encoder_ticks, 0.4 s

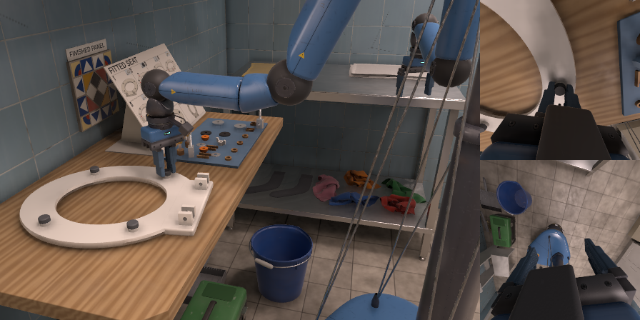R joints 50 -8 118 0 -110 -15, 269 -443 112, 0 0 -100, -57 -82 0, 94. L joints 30 17 75 0 -92 -30, 478 446 40, 0 0 -100, 0 -100 0, 22. Torso joints 831. Base. Camera -369 936 509, 68 -60 -42, -67 -74 -2
2617,1954,3395,2048,797,1872,94,2391,2244,2897,2050,1004,1702,22,831,0,0,2048

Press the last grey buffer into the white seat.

2606,1954,3396,2045,795,1882,94,2392,2255,2847,2050,1040,1702,0,830,0,0,2048
